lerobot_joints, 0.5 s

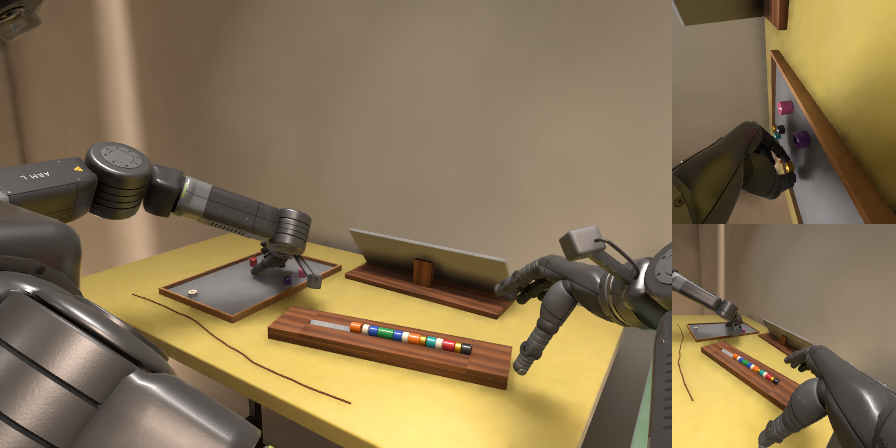R joints 48 53 -9 91 102 -73 -12, 546 -292 134, 1 58 -81, 81 47 34, 96, tips 15 -12 123, 21 106 124, 4 106 125, -13 107 122, -28 104 102. L joints 104 15 -122 56 49 -81 46, 702 303 22, -14 79 -60, -99 -17 0, 6, tips 14 -31 125, 16 -60 126, 6 -44 73, -10 -40 65, -22 -39 59. Torso joints 169. Base. Camera -7 -450 407, 76 59 -27, 61 -79 0
{"right_j1.pos": 47.6, "right_j2.pos": 53.0, "right_j3.pos": -9.4, "right_j4.pos": 91.3, "right_j5.pos": 102.0, "right_j6.pos": -73.1, "right_j7.pos": -11.7, "right_grip.pos": 100, "right_thumb_x.pos": 15.0, "right_thumb_y.pos": -12.1, "right_thumb_z.pos": 123.1, "right_index_x.pos": 21.1, "right_index_y.pos": 105.7, "right_index_z.pos": 124.2, "right_middle_x.pos": 4.0, "right_middle_y.pos": 106.3, "right_middle_z.pos": 125.3, "right_ring_x.pos": -12.5, "right_ring_y.pos": 106.7, "right_ring_z.pos": 121.6, "right_little_x.pos": -28.1, "right_little_y.pos": 104.4, "right_little_z.pos": 102.2, "left_j1.pos": 104.0, "left_j2.pos": 14.9, "left_j3.pos": -121.7, "left_j4.pos": 56.1, "left_j5.pos": 48.8, "left_j6.pos": -81.1, "left_j7.pos": 45.9, "left_grip.pos": 6, "left_thumb_x.pos": 14.4, "left_thumb_y.pos": -30.9, "left_thumb_z.pos": 124.9, "left_index_x.pos": 15.6, "left_index_y.pos": -59.9, "left_index_z.pos": 125.7, "left_middle_x.pos": 6.4, "left_middle_y.pos": -43.7, "left_middle_z.pos": 73.0, "left_ring_x.pos": -10.0, "left_ring_y.pos": -40.4, "left_ring_z.pos": 64.7, "left_little_x.pos": -21.6, "left_little_y.pos": -39.0, "left_little_z.pos": 58.6, "t1.pos": 168.7, "forward.pos": 0.0, "left.pos": 0.0, "turn_left.pos": 0.0}

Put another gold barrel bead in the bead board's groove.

{"right_j1.pos": 47.6, "right_j2.pos": 53.0, "right_j3.pos": -9.3, "right_j4.pos": 91.3, "right_j5.pos": 102.0, "right_j6.pos": -73.1, "right_j7.pos": -11.7, "right_grip.pos": 100, "right_thumb_x.pos": 14.9, "right_thumb_y.pos": -12.0, "right_thumb_z.pos": 123.1, "right_index_x.pos": 21.1, "right_index_y.pos": 105.6, "right_index_z.pos": 124.3, "right_middle_x.pos": 3.9, "right_middle_y.pos": 106.3, "right_middle_z.pos": 125.3, "right_ring_x.pos": -12.6, "right_ring_y.pos": 106.7, "right_ring_z.pos": 121.6, "right_little_x.pos": -28.2, "right_little_y.pos": 104.3, "right_little_z.pos": 102.2, "left_j1.pos": 110.8, "left_j2.pos": 20.2, "left_j3.pos": -113.9, "left_j4.pos": 68.7, "left_j5.pos": 55.4, "left_j6.pos": -83.5, "left_j7.pos": 52.4, "left_grip.pos": 0, "left_thumb_x.pos": 15.1, "left_thumb_y.pos": -35.6, "left_thumb_z.pos": 124.5, "left_index_x.pos": 16.1, "left_index_y.pos": -56.3, "left_index_z.pos": 124.5, "left_middle_x.pos": 6.4, "left_middle_y.pos": -43.5, "left_middle_z.pos": 71.6, "left_ring_x.pos": -10.0, "left_ring_y.pos": -40.4, "left_ring_z.pos": 63.7, "left_little_x.pos": -21.4, "left_little_y.pos": -39.0, "left_little_z.pos": 57.7, "t1.pos": 168.4, "forward.pos": 0.1, "left.pos": 0.1, "turn_left.pos": 0.0}
